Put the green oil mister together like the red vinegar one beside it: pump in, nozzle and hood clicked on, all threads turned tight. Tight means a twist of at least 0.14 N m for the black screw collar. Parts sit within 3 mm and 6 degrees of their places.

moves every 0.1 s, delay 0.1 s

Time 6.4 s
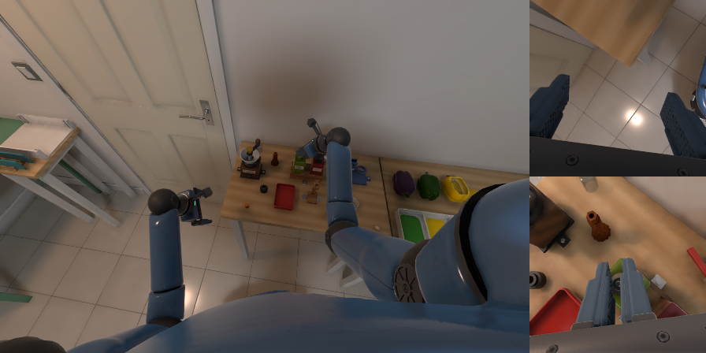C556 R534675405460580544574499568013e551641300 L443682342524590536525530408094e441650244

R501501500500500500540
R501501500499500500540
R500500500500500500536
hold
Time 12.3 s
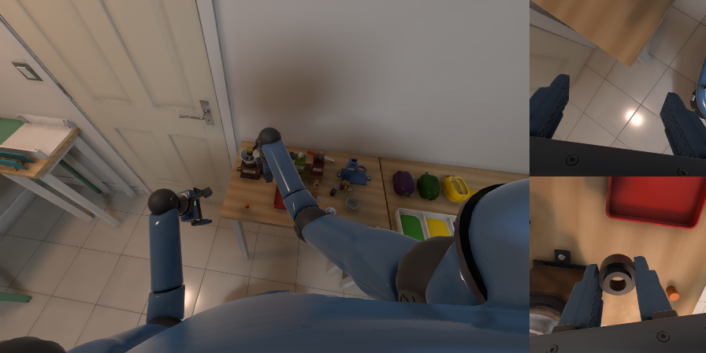C556 R502688383500600500526500403034e530635307 L443682342524590536525530408094e442650245

R535470520500451500500
R539474522500451499500
R541477523500453499500
R541478524500457500500
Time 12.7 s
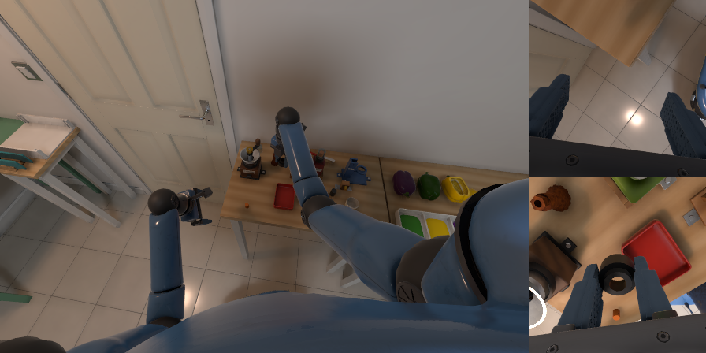C556 R518675392500600500584500446034e535631314 L443682342524590536525530408094e441650244

R538482522500467500500
R533487519501478500500
R524495513
R515500508
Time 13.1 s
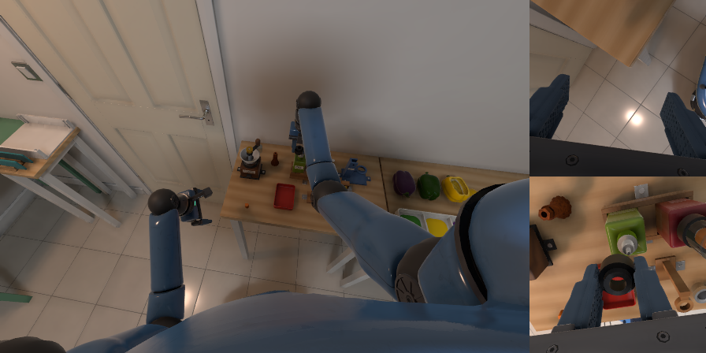C556 R533668401500600500599500486034e541625322 L443682342524590536525530408094e441650244

R507502504
hold
hold
hold
R500506500
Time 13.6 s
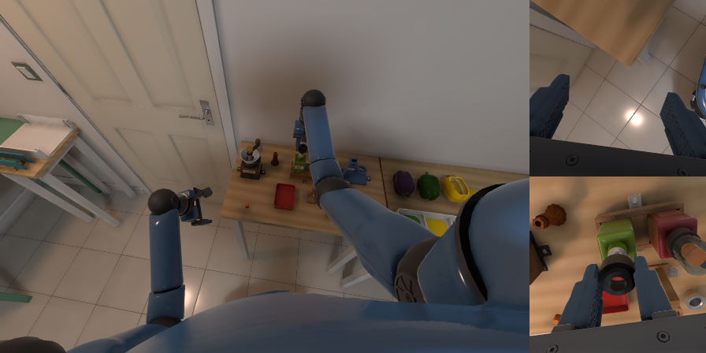C556 R536669402500600500599500486034e543624324 L443682342524590536525530408094e442650244

R500513500
R500517499
R500517500
R500514500
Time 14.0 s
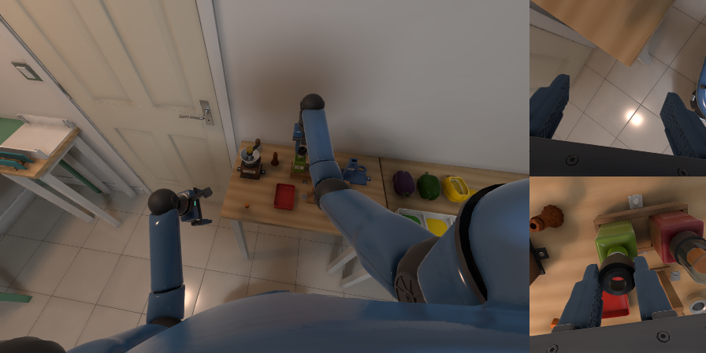C556 R536674402500600500599500486034e543624323 L443682342524590536525530408094e441650244

R500510500
R500505500
hold
hold
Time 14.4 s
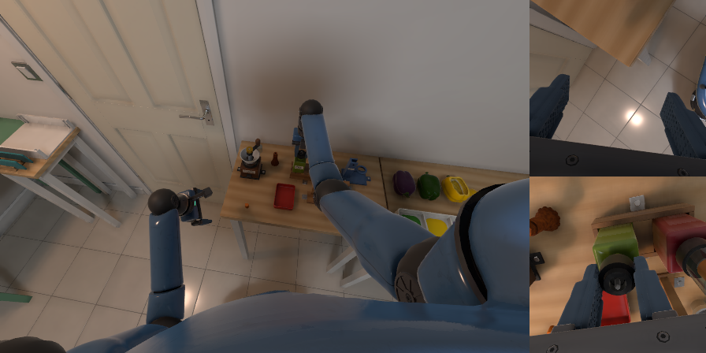C556 R536678403500600500599500486034e543625323 L443682342524590536525530408094e442650244

R500502499
R500503499500505500500
R500502500500525500500
R500502500500547500500
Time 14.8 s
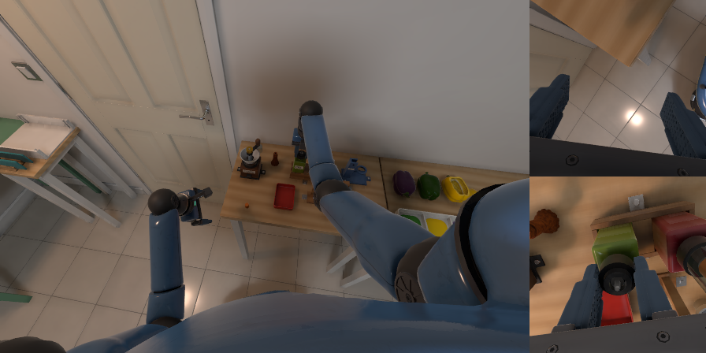C556 R536679403500600500598500478034e543625323 L443682342524590536525530408094e442650244

R500502500500557500500
R500502500500560500500
R500502500500560501500
R500502500500560501500
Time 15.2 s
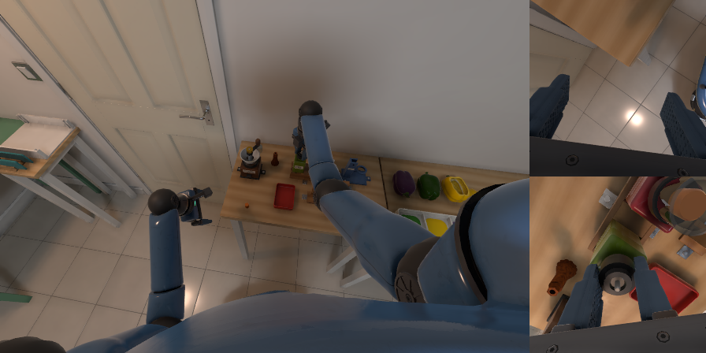C556 R536679403500600500548500412034e543625323 L443682342524590536525530408094e442650245

R499502500500560500500
R499502500500560500500
R500502500500559501500
R500502500500559501500
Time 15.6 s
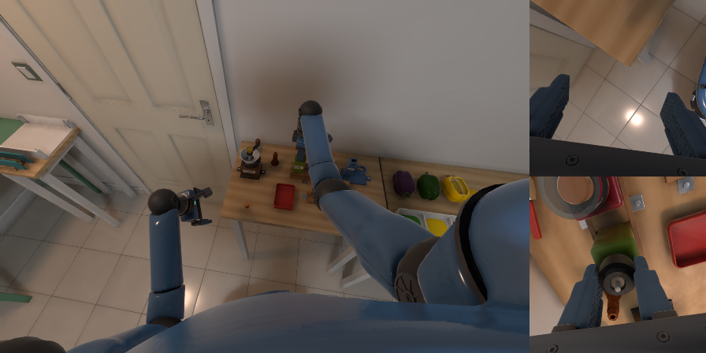C556 R536679403500600500462500408034e543624323 L443682342524590536525530408094e441650245

R500502500500560500500
R500502500500560500500
R500502500500560500500
R500502500500560500500
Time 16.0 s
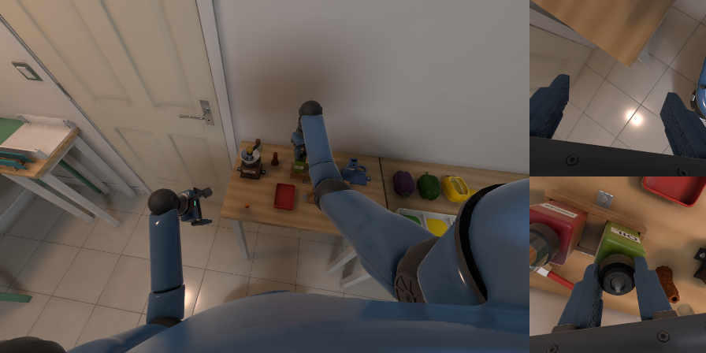C556 R536679403500600500404500472034e543624323 L443682342524590536525530408094e442650244

R500502500501559500500
R500502500501560500500
R500502500500560500500
R500502500500560500500
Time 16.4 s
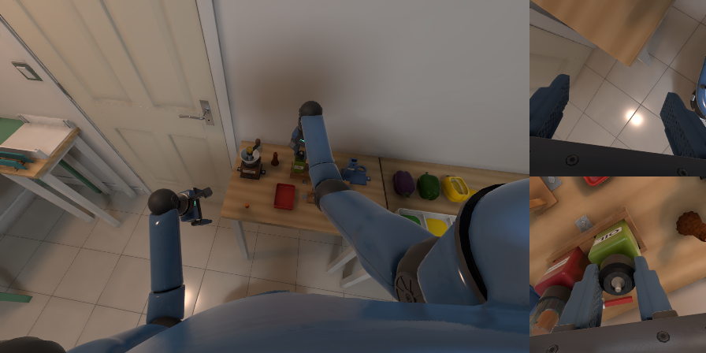C556 R536679403500600500418500558034e543625323 L443682342524590536525530408094e441650245

R500502500500560500500
R500502500500560500500
R500502500500560500500
R500502500500560500500
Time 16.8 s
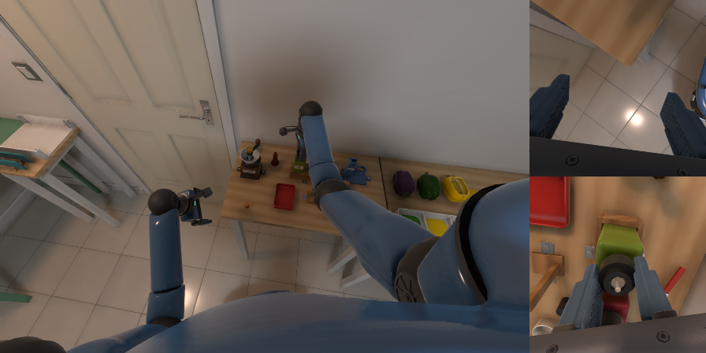C556 R536680403500600500494500600034e543625323 L443682342524590536525530408094e441650245

R500502500500559500500
R500502500500560500500
R500502500500560500500
R500501500500556500513
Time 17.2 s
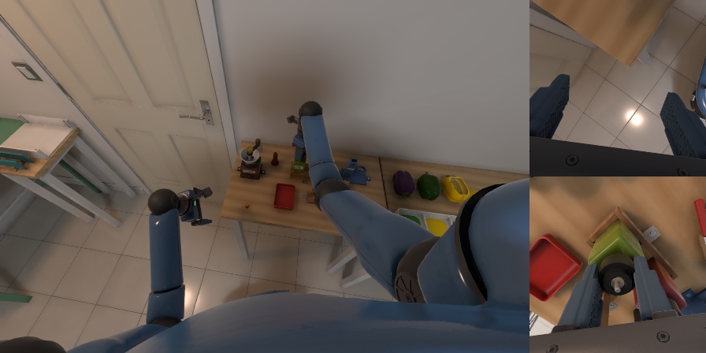C556 R536680403500600500574500567034e543625323 L443682342524590536525530408094e442650245

R500501500500535500500
R500500500500509500500
R500500500500477500500
R500500500500453500500
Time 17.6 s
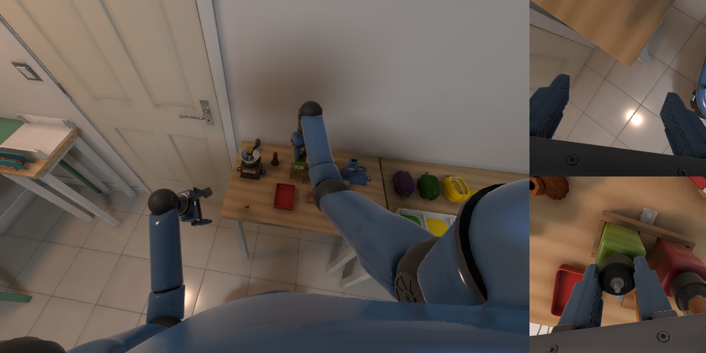C556 R536680402500600500593500537041e543625323 L443682342524590536525530408094e441650244

R500499500500442500500
R500499500500441500500
R500499500500441500500
R500499500500441500500
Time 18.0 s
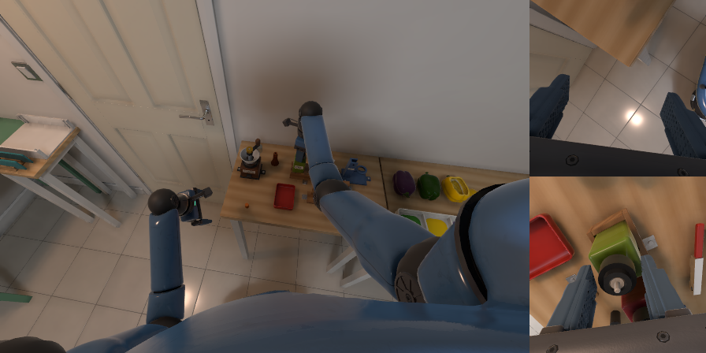C556 R536680403500600500533500594047e543625323 L443682342524590536525530408094e441650244

R500499500500441500500
R500500500500441500500
R500500499500441500500
R500500499500441500500
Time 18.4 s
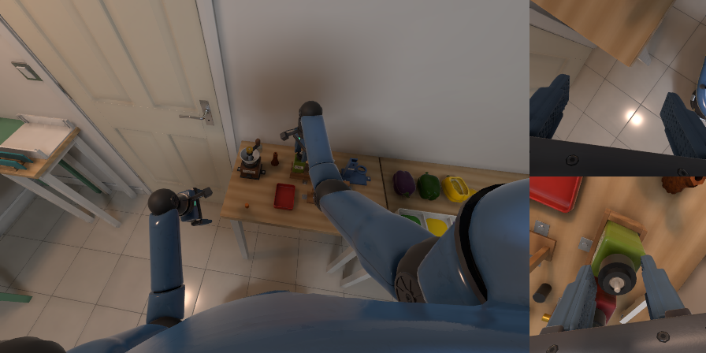C556 R536680403500600500447500585047e543625323 L443682342524590536525530408094e441650244

R500500500500440500500
R500500500500441500500
R500499500500441500500
R500499500500441500500
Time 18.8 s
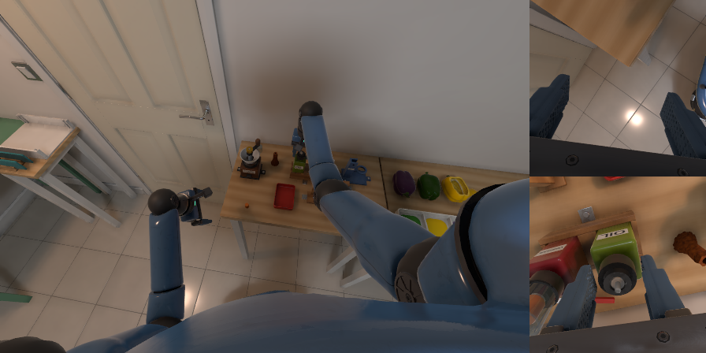C556 R536680402500600500401500511047e543625323 L443682342524590536525530408094e441650244

R500500500500441500500
R500500499500441500500
R500499499500441500500
R500500500500441500500
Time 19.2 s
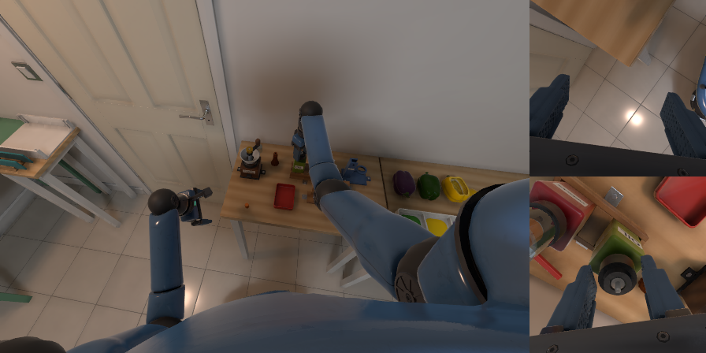C556 R536680402500600500429499429047e543625323 L443682342524590536525530408094e441650244

R500500500500441500500
R500500500501441500500
R500499500501441500500
R500499500500441500500
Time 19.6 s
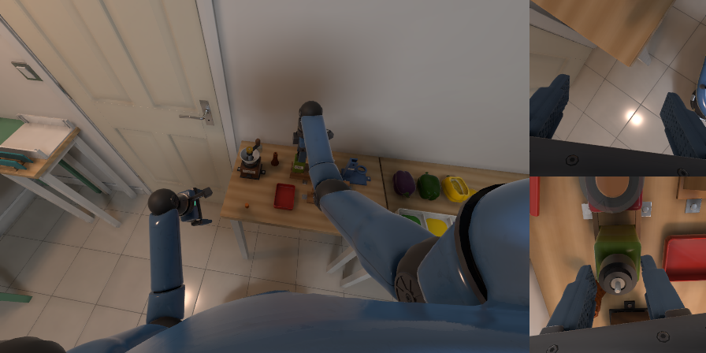C556 R536680402500600500511500401047e543625323 L443682342524590536525530408094e442650244

R500499500500441500500
R500500499500440500500
R500500499500441500500
R500500500500445500500
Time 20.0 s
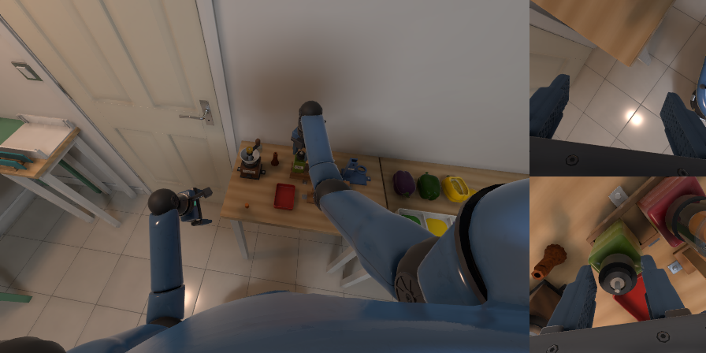C556 R536680402500600500584500446047e543625323 L443682342524590536525530408094e441650244

R500500500500465500500
hold
hold
R500499500501500500500
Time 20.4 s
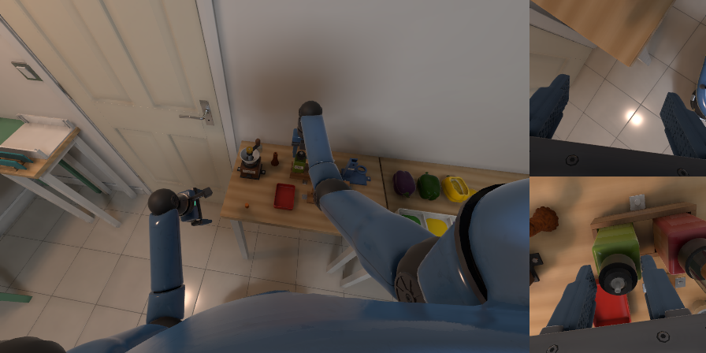C556 R536680402500600499599500486047e543624323 L443682342524590536525530408094e441650244

hold
R500500500500500500500
hold
hold
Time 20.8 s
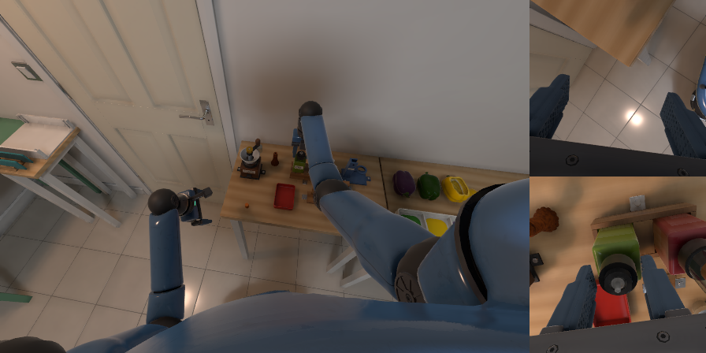C556 R536680403500600500599500486047e543625323 L443682342524590536525530408094e441650244

R500500500500503500482
R500500500500507500500
R500500499500512500500
R500500499500519500500
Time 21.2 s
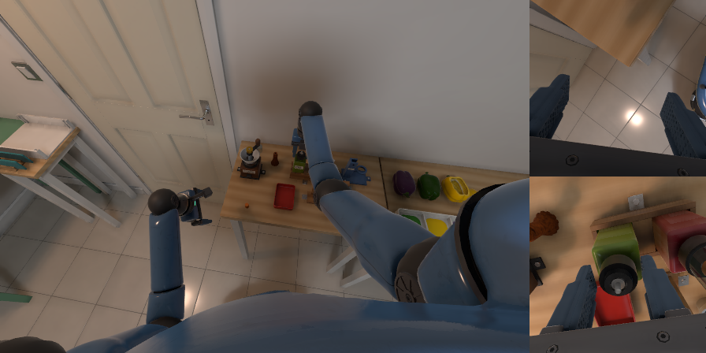C556 R536680403500600500598500478046e543625323 L443682342524590536525530408094e441650244

R500500500500534500500
R500500500500549500500
R500500500500556500500
R500500500500557500492
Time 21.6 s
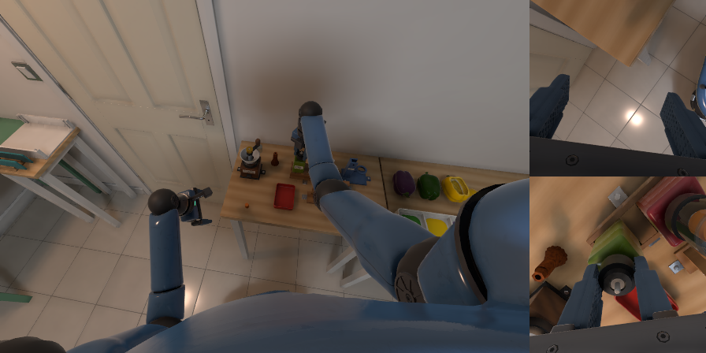C556 R536680402500600500570500428035e543625323 L443682342524590536525530408094e441650244

R500500500500557500500
R500500500500557500500
R500500500500557500500
R500500500500557500500
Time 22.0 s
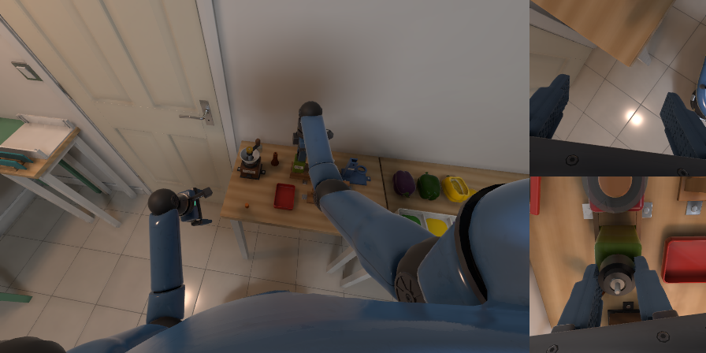C556 R536680403500600500491500400035e543625323 L443682342524590536525530408094e441650244

R500500500500558500500
R500500500500558500500
R500500500500557500500
R500500500500557500500
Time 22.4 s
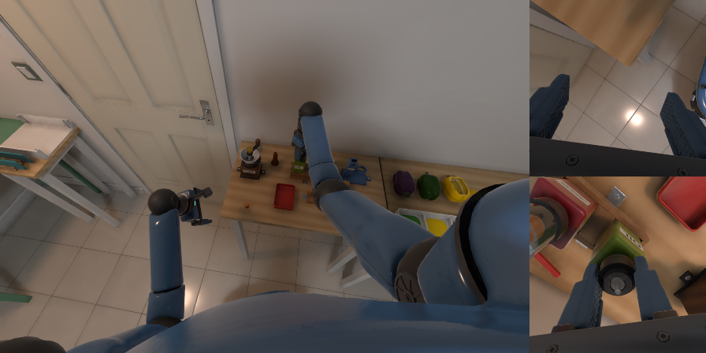C556 R536680403500600500418500443035e543625323 L443682342524590536525530408094e441650244

R500500500500557500500
R500500500500557500500
R500500500500557500500
R500500500501558500500
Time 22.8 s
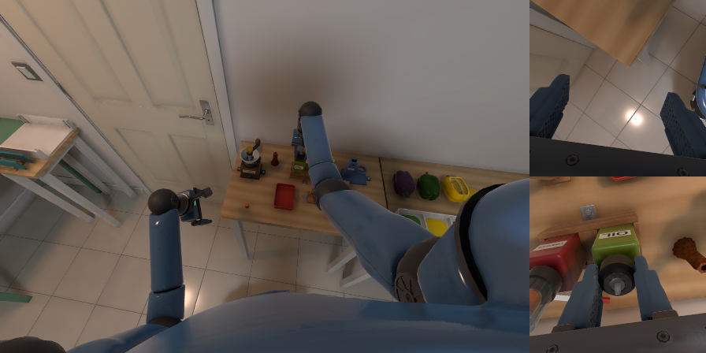C556 R536680403500600500403500525035e543624323 L443682342524590536525530408094e441650244

R500500500501558500500
R500500500500557500500
R500500500500557500500
R500500500501557500500
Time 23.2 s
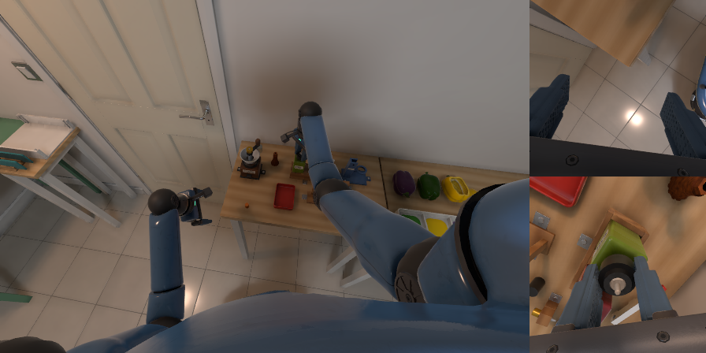C556 R536680403500600500457501590035e543624323 L443682342524590536525530408094e441650244

R500500500501558500500
R500500500500558500500
R500500500500557500500
R500500500501557500500
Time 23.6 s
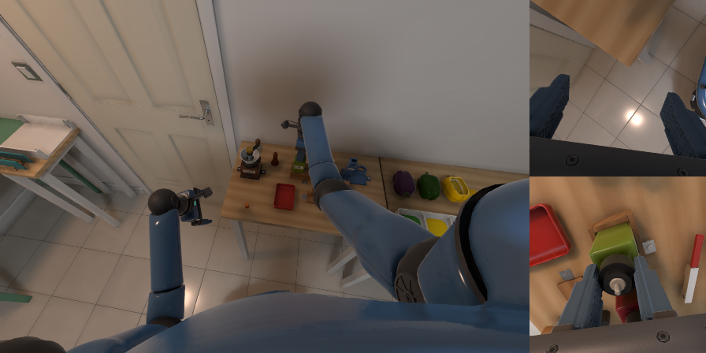C556 R536680402500600499541500591035e543624323 L443682342524590536525530408094e441650244

R500500500501557500500
R500499500500554500513
R500499500500534500500
hold
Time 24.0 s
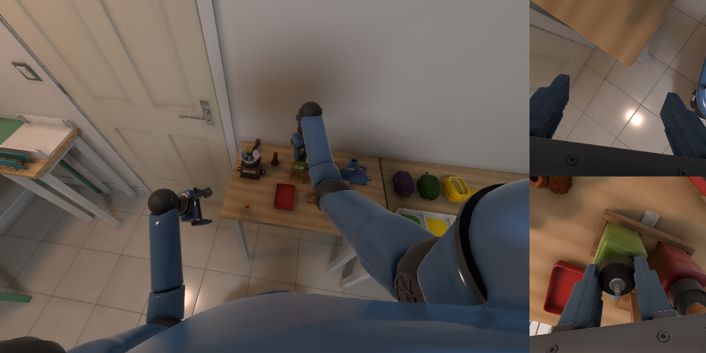C556 R536680402500600500594500534036e543625323 L443682342524590536525530408094e441650244

hold
R500500499500496500500
R500500500500476500500
R500499500500455500500
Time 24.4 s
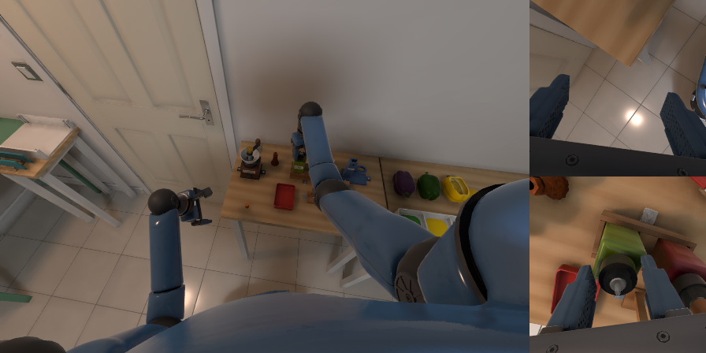C556 R536680402500600500593500537048e543625323 L443682342524590536525530408094e441650244

R500499500500445500500
R500500500500444500500
R500500500500444500500
R500499500500443500500
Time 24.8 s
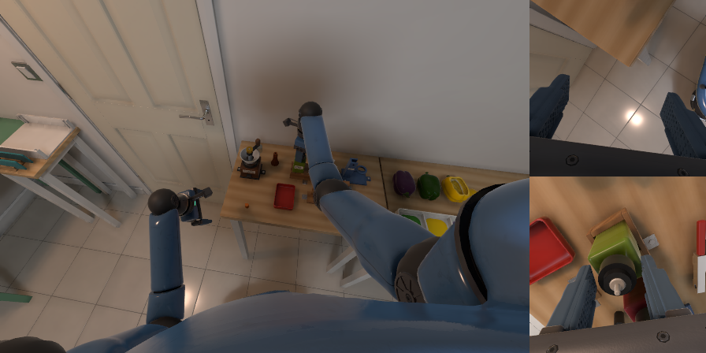C556 R536680403500600500537500593048e543625323 L443682342524590536525530408094e441650244

R500499499500443500500
R500500499500444500500
R500500500500444500500
R500500500500443500500
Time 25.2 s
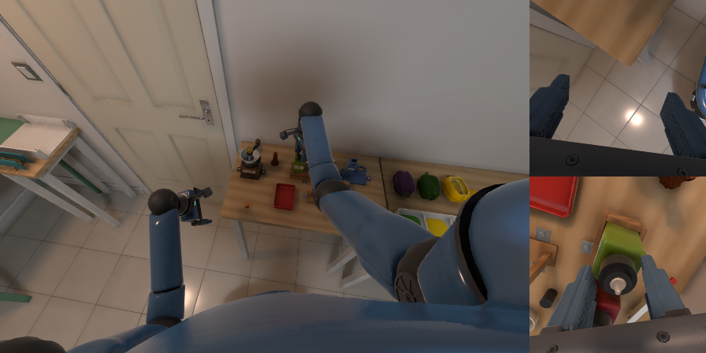C556 R536680402500600500454500589048e543625323 L443682342524590536525530408094e441650244

R500500500500444500500
R500500500500444500500
R500499500500444500500
R500499499500443500500
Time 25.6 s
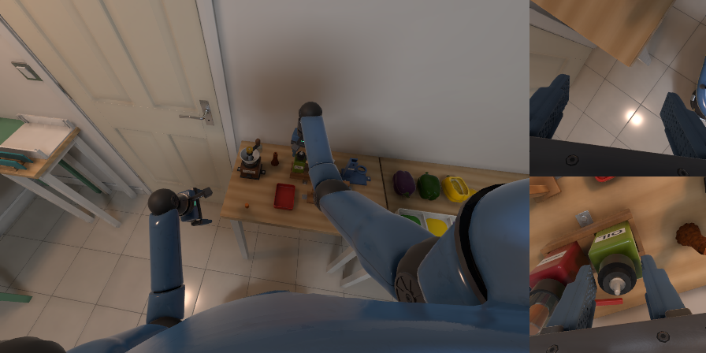C556 R536680403500600500403500524048e543625323 L443682342524590536525530408094e441650244

R500500499500443500500
R500500500500444500500
R501500500500444500500
R501499500500444500500
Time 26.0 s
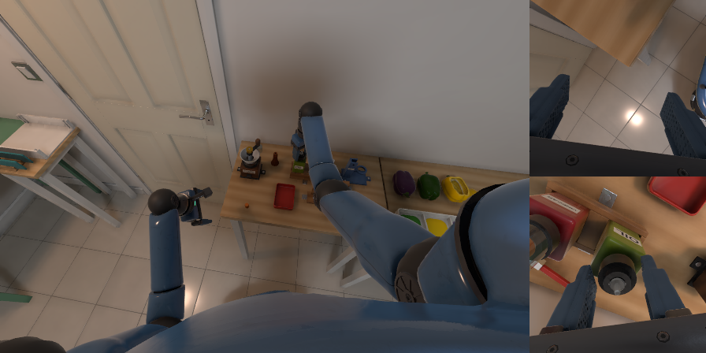C556 R536680403500600500418500442048e543625323 L443682342524590536525530408094e441650244

R500500500500444500500
R500500500500443500500
R500500499500443500500
R500499499500443500500
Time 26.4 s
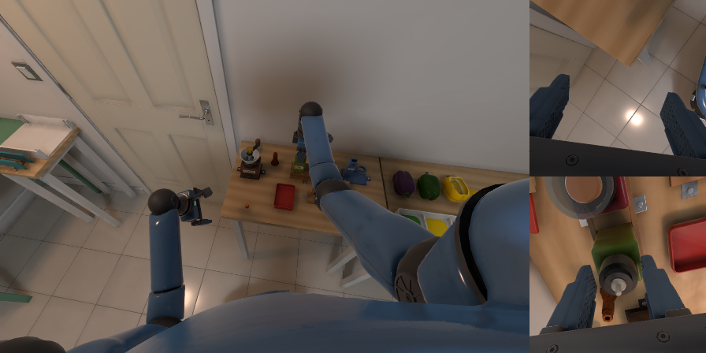C556 R536680402500600500490500400048e543625323 L443682342524590536525530408094e441650244

R500499500500444500500
R500499500501448500500
R500500500501467500500
hold
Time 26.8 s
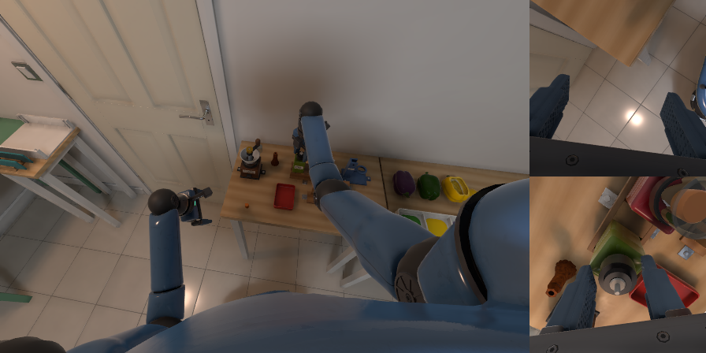C556 R536680402500600500563500423048e543625323 L443682342524590536525530408094e442650244

hold
hold
R500500500500503500482
R500500500500507500500
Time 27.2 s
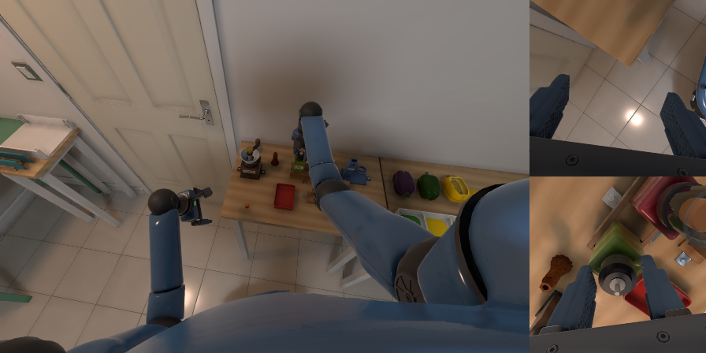C556 R536680402500600500566500425048e543625323 L443682342524590536525530408094e441650244

R500500500500512500500
R500500500500518500500
R500500499500533500500
R500500499500548500500
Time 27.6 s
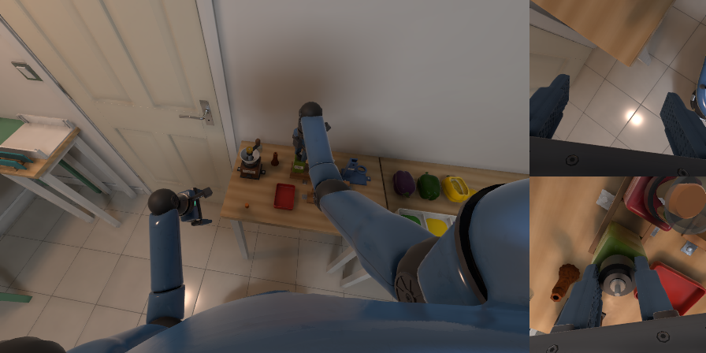C556 R536681403500600500546500411035e543625323 L443682342524590536525530408094e441650244

R500500500500554500500
R500500500499555500500
R499500500500556500490
R499500500500556500500
